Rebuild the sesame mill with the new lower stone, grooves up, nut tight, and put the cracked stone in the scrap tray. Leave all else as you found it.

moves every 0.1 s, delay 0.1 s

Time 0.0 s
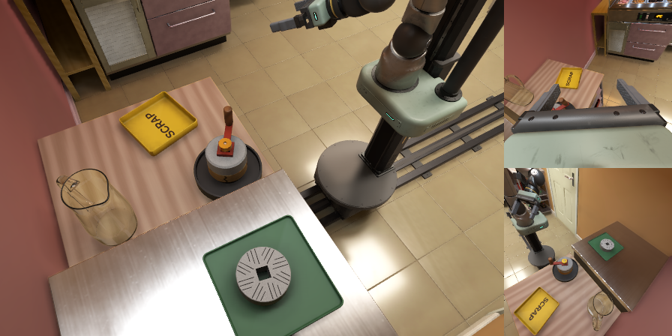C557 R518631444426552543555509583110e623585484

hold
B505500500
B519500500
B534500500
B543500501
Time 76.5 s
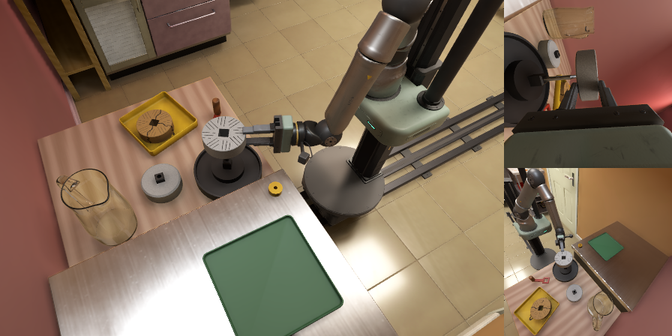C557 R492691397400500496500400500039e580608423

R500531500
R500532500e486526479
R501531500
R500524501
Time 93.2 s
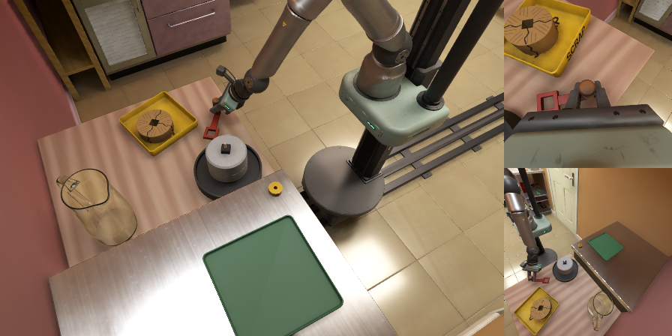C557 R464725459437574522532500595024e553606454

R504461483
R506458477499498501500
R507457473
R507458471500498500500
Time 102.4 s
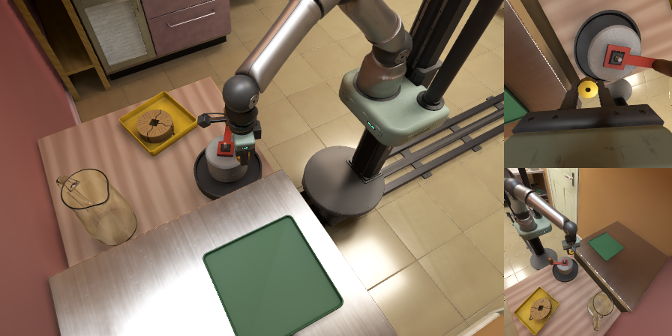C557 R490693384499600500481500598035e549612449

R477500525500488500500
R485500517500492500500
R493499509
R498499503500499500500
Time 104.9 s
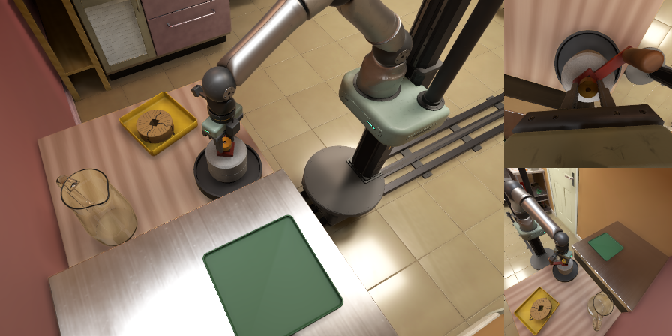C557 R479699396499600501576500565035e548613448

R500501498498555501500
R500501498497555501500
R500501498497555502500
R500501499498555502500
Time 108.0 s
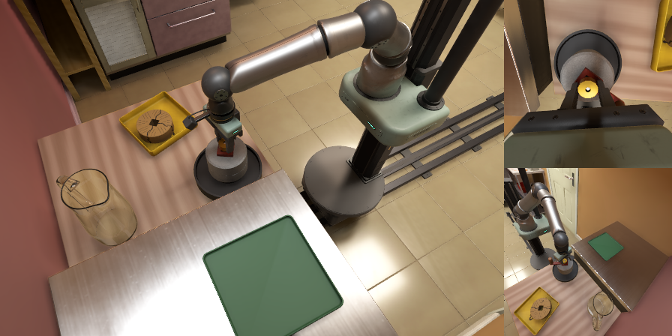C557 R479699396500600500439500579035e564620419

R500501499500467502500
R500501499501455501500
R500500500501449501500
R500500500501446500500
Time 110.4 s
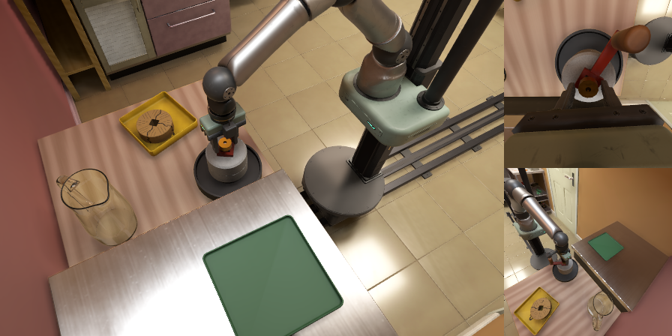C557 R479699396498600500572501569049e548613449

R500500500501445501500
R500500500501445501500
R500500500501447500500
R500500500501454500500
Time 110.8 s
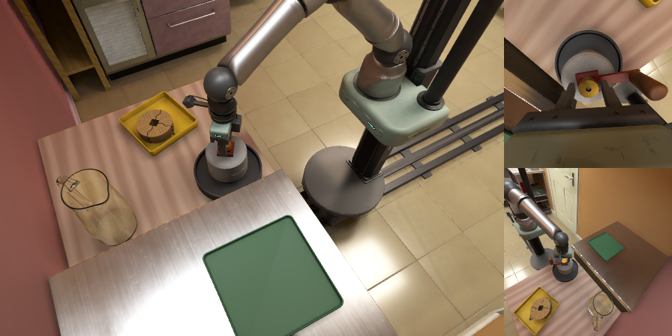C557 R479699396498600500497500600049e544614454

R500500500500465500460
R500500500500494500460
R500501500500524500460
R500501499499542500490
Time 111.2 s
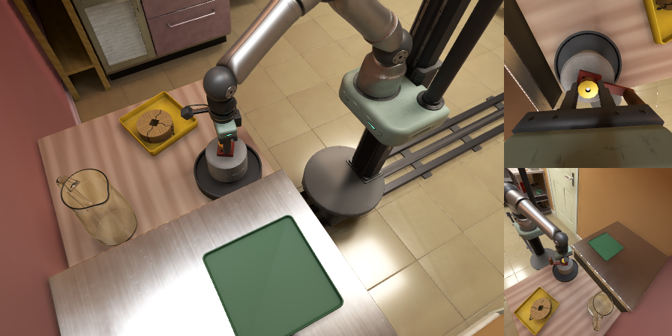C557 R479699396498600500479499598036e543614455

R500501499499551500490
R500501499498555500490
R500501499498556500500
R500501499498556500500
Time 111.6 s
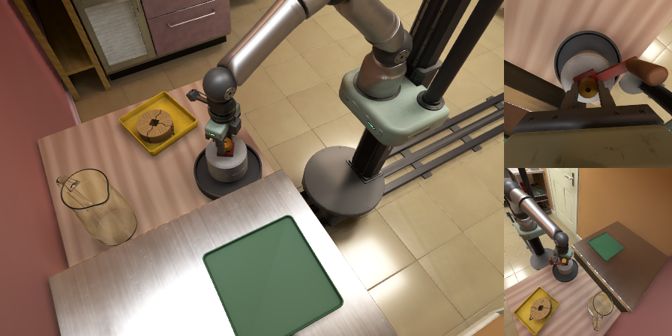C557 R479699396498600501553500585035e546613451

R500501498497555501500
R500501498497554501500
R500501498497555501500
R500501498497555502500
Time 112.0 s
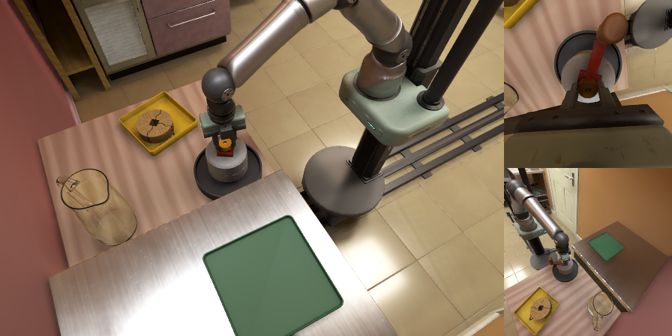C557 R479699396500600502600500507035e550613445

R500501498498555502500
R500501498498555502500
R500501498498555503500
R500501498498555503500
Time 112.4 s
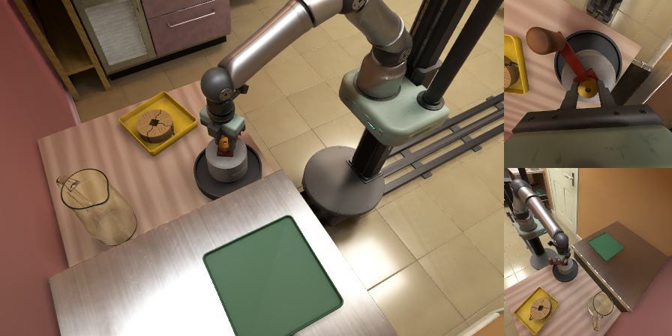C557 R479699396500600501572500431035e553613440

R500501498499555503500
R500501499499555502500
R500501499499555502500
R500501499499554502500
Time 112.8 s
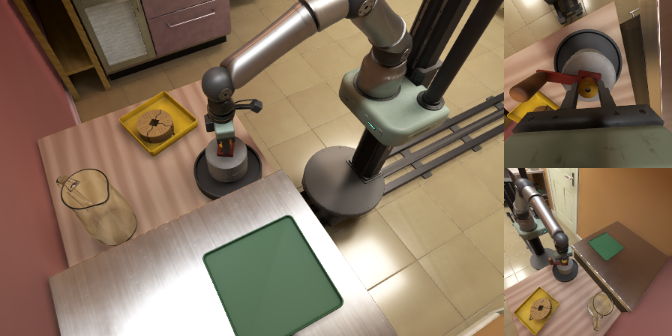C557 R479699396500600500507500400035e555613437

R500501499499555502500e510502485
R500501499499555501500
R500501499499555501500
R500501499499555502500
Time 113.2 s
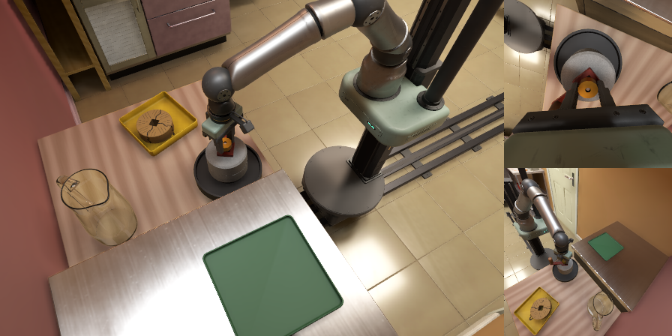C557 R479699396500600500423500436035e559615430

R500501499499554502500
R500501499499555502500
R500501499499555502500
R500501499498555502500
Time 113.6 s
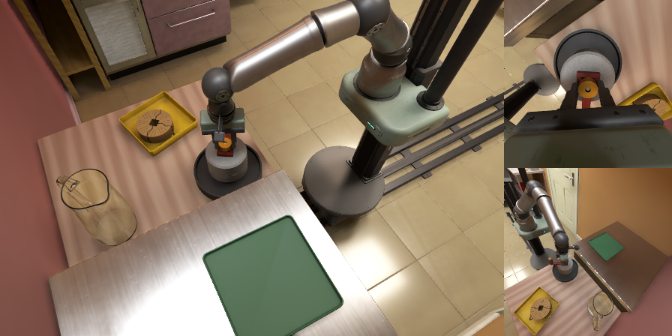C557 R479699396500600501400500503035e561616426

R500501499499554502500
R500501499499547502500
R500501499499537502500
R500501499499521502500
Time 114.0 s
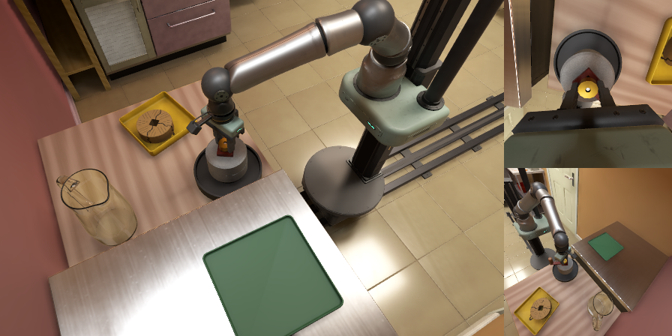C557 R479699396500600500433500575035e564619420

R500501499499508502500
hold
hold
R500500500500500500500
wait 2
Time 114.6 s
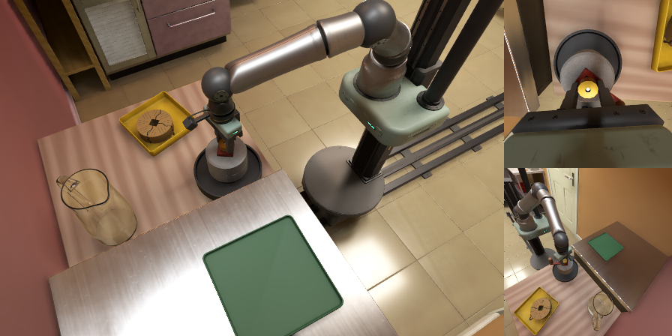C557 R479699396500600500439500580035e564620420

hold
R500500499500483502513
R500501499500466502500
R500501500501456501500
R500500501501449500500
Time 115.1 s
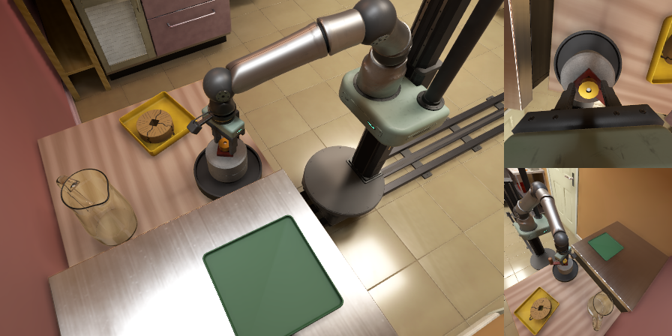C557 R479700396498600500417498555048e563617423

R500500500501446500500
R500500500501446500500
R500500500501445500500
R500500500501445500500
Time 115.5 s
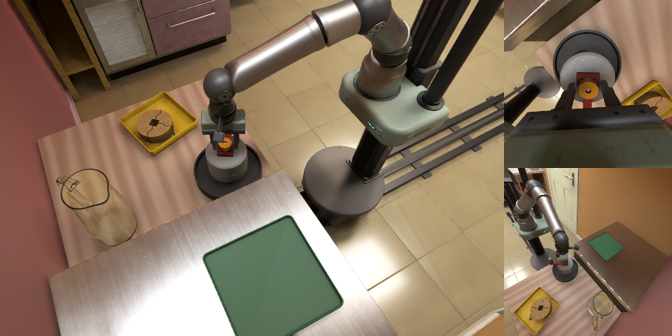C557 R479700396498600500401498487048e561615427

R500499500501445500500
R500499500501445500500
R500500500501446500500
R500501500501446500500
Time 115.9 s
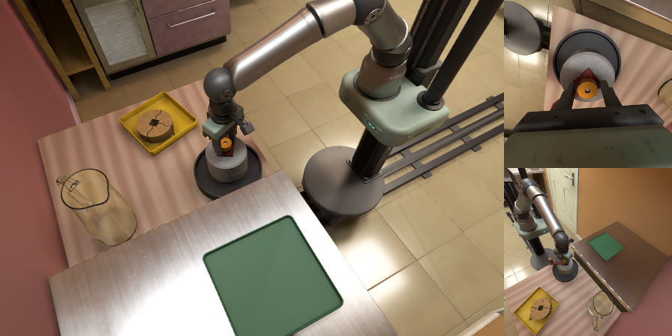C557 R479700396498600500453499412048e558613434

R500500500501445500500
R500500500501445500500
R500500500501445500500
R500500501501445500500
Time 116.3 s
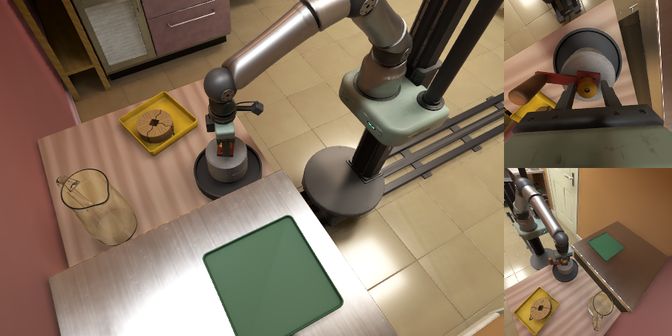C557 R479700396498600500534501406048e554612439

R499500501501446500500
R499500500501446500500
R500500500501445500500
R501500500501445500500
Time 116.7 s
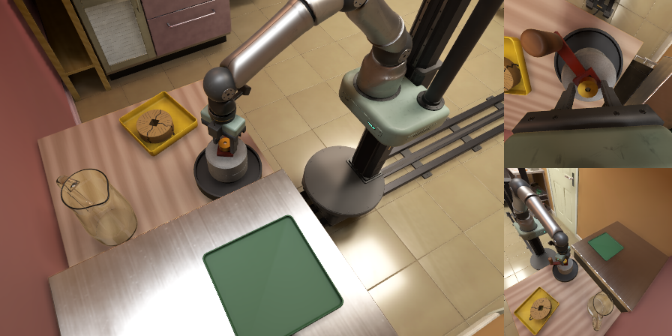C557 R479700396498600500588502452048e552612443

R500500500501445500500
R500500500501445500500
R500500500501445500500e495501507
R500500500501446501500
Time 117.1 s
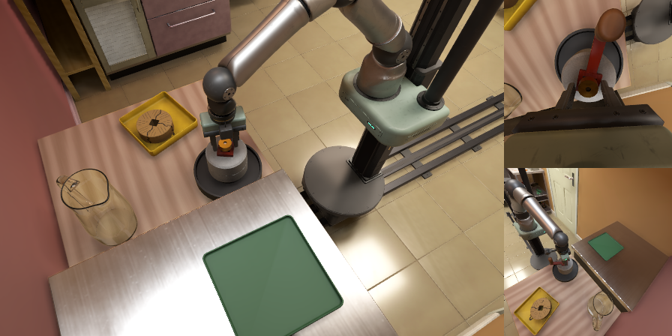C557 R479700396498600500590502544048e548613448

R500500499501446501500
R500500501501445500500
R500500500501445500500
R500500500501447500500
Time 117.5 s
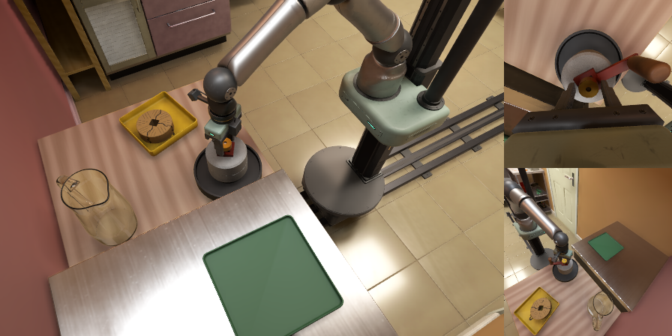C557 R479700396498600500538501593048e546613452

R500500500501453500500
R500500500500465500460
R500500500500494500460
R500500499499524500464
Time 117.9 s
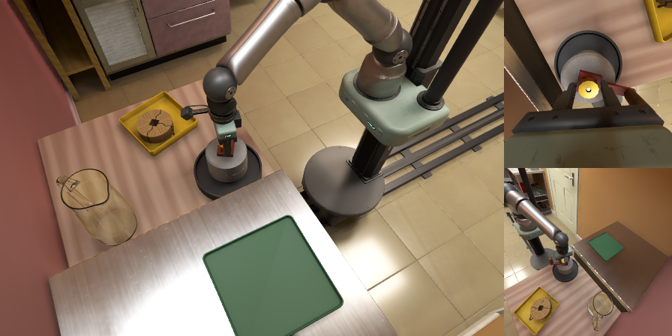C557 R479700396498600500469500595036e543615456

R500500499499542500500
R500500499499551500500
R500501499498555500500
R500501499498556500500
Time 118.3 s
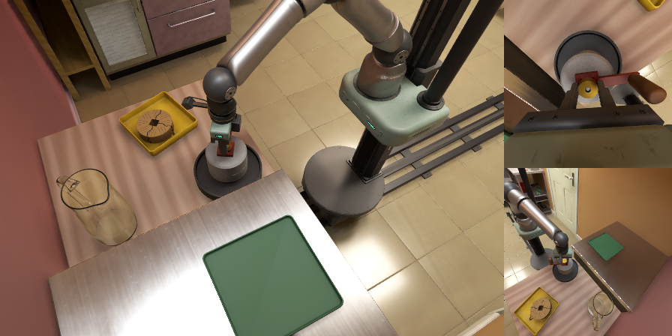C557 R479700396498600501523500597036e545614453

R500501499498555501500
R500501498498555501500
R500501498497555501500
R500501498497554502500
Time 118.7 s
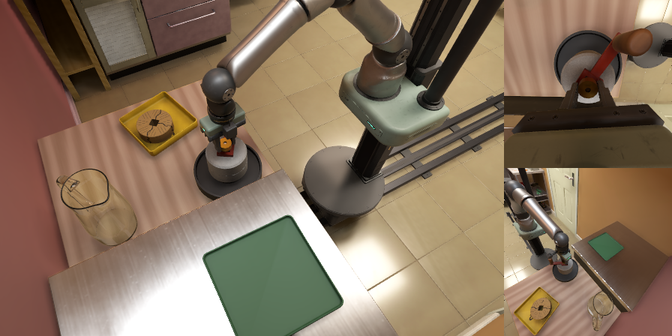C557 R479700396499600502588500547036e548613447

R500501498498554502500
R500501498498555502500
R500501498498555502500
R500501498498555503500
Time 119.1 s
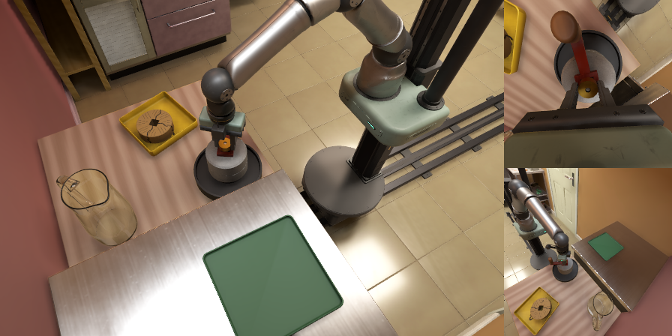C557 R479700396500600501590500456036e552613442

R500501498498555503500
R500501498499555502500
R500501499499555502500
R500501499499555502500
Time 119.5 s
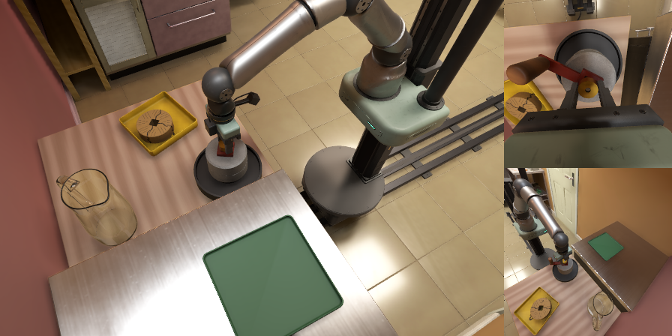C557 R479700396500600500528500404036e555613437

R500501499499555502500
R500501499499555501500
R500501499499555501500
R500501499499554502500
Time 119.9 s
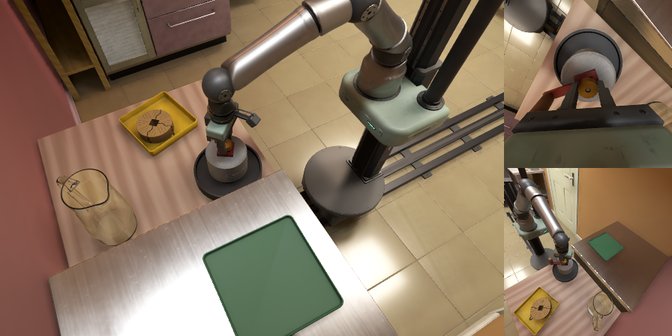C557 R479700396499600501456500410036e557614433

R500501499499554502500
R500501499498555502500
R500501499498555502500
R500501499498555502500e510505485
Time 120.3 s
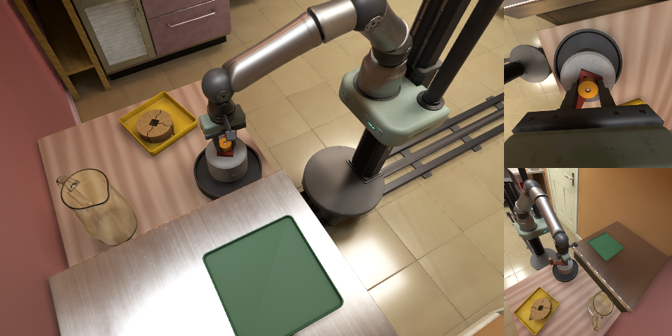C557 R479700396500600501404500472036e560615428

R500501499499555502500
R500501499499554502500
R500501499499547502500
R500501499499538502500
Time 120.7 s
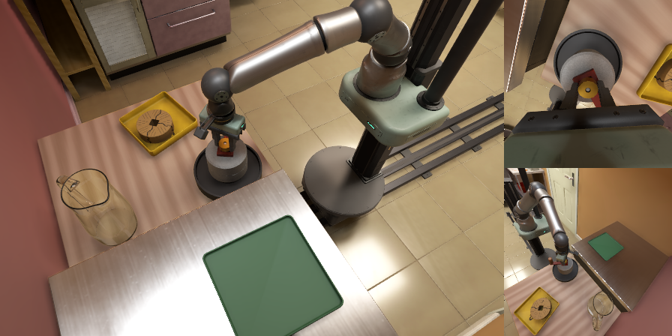C557 R479700396500600500420500560036e563619421

R500501499499522502500
hold
hold
R500500500500500500500
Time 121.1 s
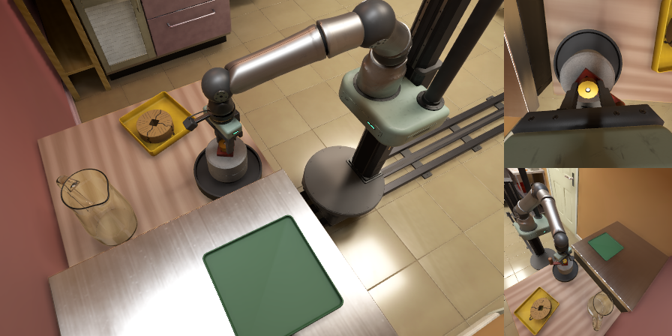C557 R479700396500600500439500579036e564620420

hold
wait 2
R500500499500484502513
R500500499500467502500
R500501499501456501500
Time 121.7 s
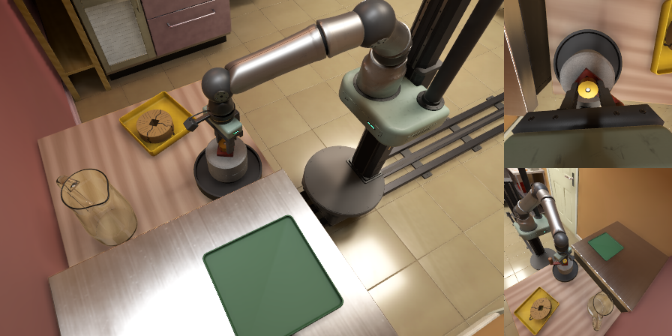C557 R479700396499600500432499573036e564619421

R500501499501449501500
R500501499501446501500
R500501499501445502500
R500500500501446501500
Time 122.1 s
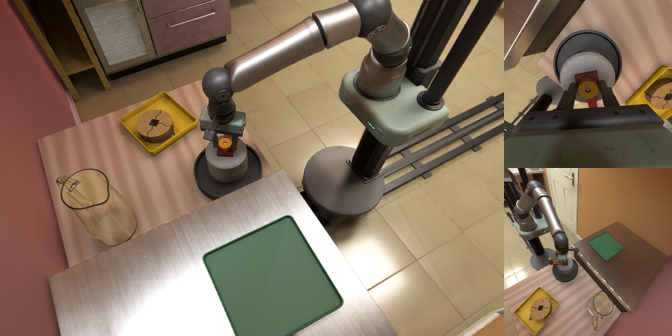C557 R479700396499600500400499509049e561616425

R500499501501446500500
R499500501501446500500
R500500501501446501500
R500500500501446500500
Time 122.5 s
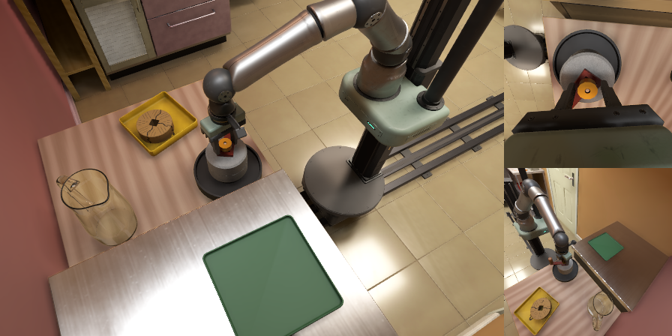C557 R479700396498600500426499432049e559614431

R500500499501448500500
R499500500501454500500
R500499500501465500460
R500500500500494500460
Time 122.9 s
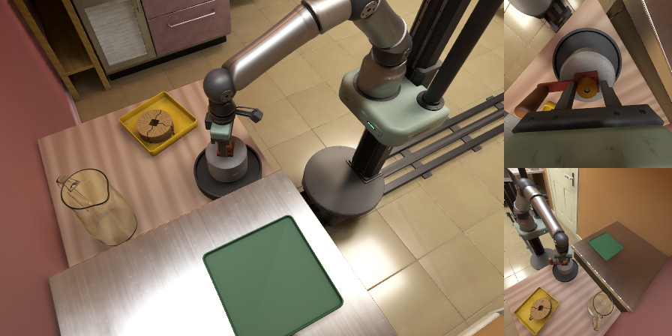C557 R479700396498600500495500400049e556613436

R501500499499523500465
R501500499499542500500
R501500499498551500500
R501500498498555500500
